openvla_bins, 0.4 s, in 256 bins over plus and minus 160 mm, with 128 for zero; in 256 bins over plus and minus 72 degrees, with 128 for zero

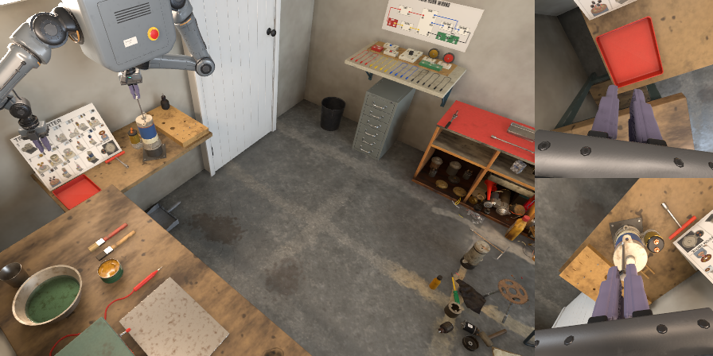R -633 -400 1576, -1 69 72, -96 19 -19, 9. L -981 -132 1438, -1 70 71, 94 -23 24, 18. Base. Camera 1266, 1 -70 -72

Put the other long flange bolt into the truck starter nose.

125 130 125 128 129 129 0 128 128 128 128 128 128 48 128 128 128
